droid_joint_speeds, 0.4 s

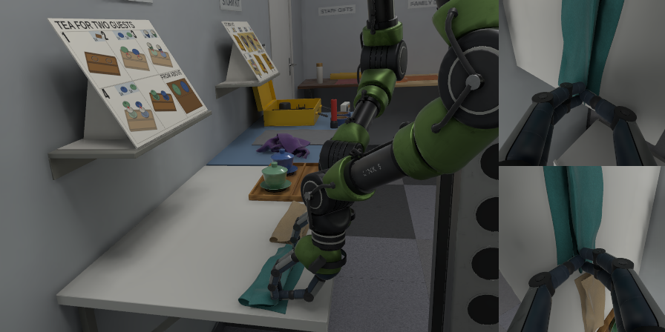R joints -72 -22 88 -2 -65 75, 236 -45 28, 67 -4 -75, 74 -4 67, 0, tips 0 -5 145, 12 6 146, -12 6 145. L joints -43 -34 94 -2 -59 41, 248 152 29, 67 -3 -75, -74 3 -67, 0, tips 0 6 143, 12 -3 146, -12 -5 146. Torso joints 837. Base. Camera 91 865 511, 26 -92 -29, -97 -25 -7

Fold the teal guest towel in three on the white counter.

[-0.09, -0.03, 0.08, 0.08, -0.07, 0.06, 0.82, 0.000, -0.030, 0.001, 0.000, 0.025, 0.001, 0.000, 0.025, 0.001, -0.13, -0.06, 0.09, 0.06, -0.09, 0.10, 0.83, 0.000, 0.025, 0.001, 0.000, -0.023, 0.001, 0.000, -0.025, 0.002, 0.000, 0.000, 0.000, 0.000]
